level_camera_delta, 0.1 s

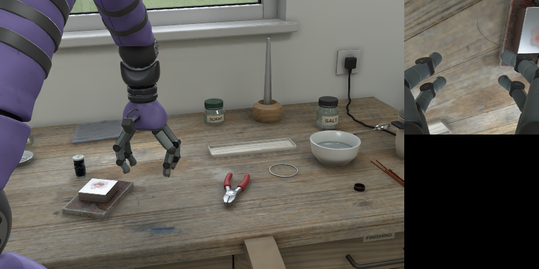R -131 402 823, -1 100 0, -97 -1 24, 74, tips 18 -45 147, 18 45 146, -18 45 146, -18 -45 147. Camera 474, -2 38 93, 100 4 0

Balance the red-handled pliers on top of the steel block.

R548503506500500500501t500500500i500500500m500500500r500500500
